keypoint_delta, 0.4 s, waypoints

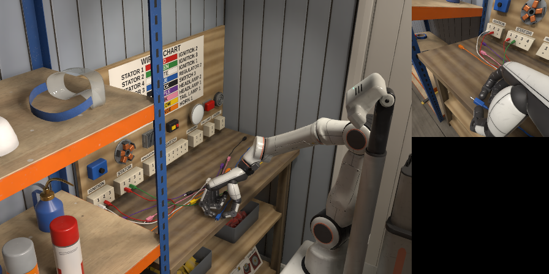R 56 1012 1381, -7 91 -42, -99 0 17, 5, tips 25 47 154, 26 86 157, 8 61 106, -14 57 94, -30 56 84. Base. Camera 1011, 0 45 89, 100 -1 0

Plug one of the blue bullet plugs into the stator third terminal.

R500500500495500501505500499t500505500i500494500m500500500r500500500l500500500 B500500500
